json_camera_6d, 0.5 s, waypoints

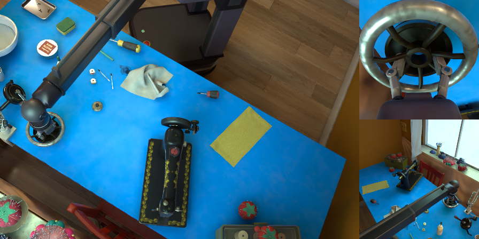R -487 45 1217, -14 37 92, 63 -68 37, 44. Camera 1250, 14 -38 -92
{"arm": {"position": [-0.487, 0.045, 1.217], "rotation": [-0.762, -0.632, 0.141, 0.632, -0.680, 0.372], "gripper": 0.044}}

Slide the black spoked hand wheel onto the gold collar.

{"arm": {"position": [-0.473, 0.028, 1.218], "rotation": [-0.711, -0.702, 0.041, 0.595, -0.569, 0.567], "gripper": 0.035}}
